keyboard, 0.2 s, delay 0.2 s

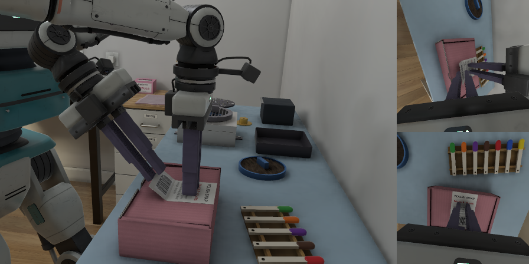R 0 266 529, 0 100 0, -13 0 -99, 16. L -66 245 538, 64 77 -9, 76 -64 -11, 12. Base. Camera 344, 1 31 95, 100 -5 0

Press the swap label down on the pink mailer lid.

L> d10 f1
